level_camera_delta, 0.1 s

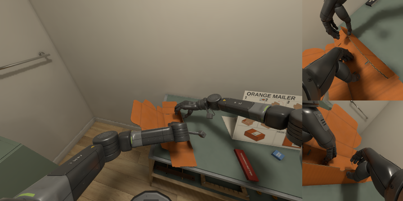R 197 516 460, -29 95 11, -89 -31 34, 38, tips 16 20 125, 21 73 126, 4 73 125, -12 74 122, -28 73 109. L 152 570 339, 1 100 0, -13 0 -99, 62, tips 16 -11 125, 21 -87 126, 4 -88 125, -13 -90 122, -27 -90 109. Base. Head 0 38. Camera 1397, 0 65 76, 100 0 0

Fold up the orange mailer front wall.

R513500505501486498496t499499500i500494500m500495500r500495500l500496500 L497510498501500501506t500504501i500499500m500500500r500500500l500498499 B500500500 E500500
